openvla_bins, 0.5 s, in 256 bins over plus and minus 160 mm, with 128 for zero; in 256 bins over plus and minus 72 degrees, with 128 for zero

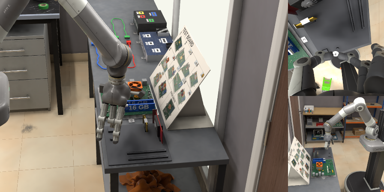R -100 97 1784, -3 85 52, -26 50 -83, 12, tips 0 -19 158, 30 110 168, 0 16 160, -30 110 168. Camera 1106, 3 -85 -52

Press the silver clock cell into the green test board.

106 77 208 126 188 164 0 128 128 128 128 128 128 128 128 128 128 128 128
